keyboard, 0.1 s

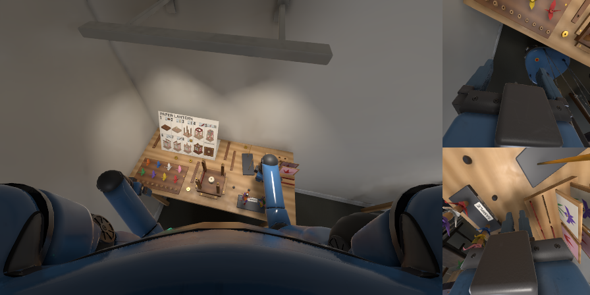R 231 862 324, -1 100 0, 48 1 88, 15. L -395 711 194, -8 99 9, 100 8 0, 94. Base. Camera 965, 0 84 54, 100 0 0

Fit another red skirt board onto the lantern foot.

R> d18 f6 w5 q4
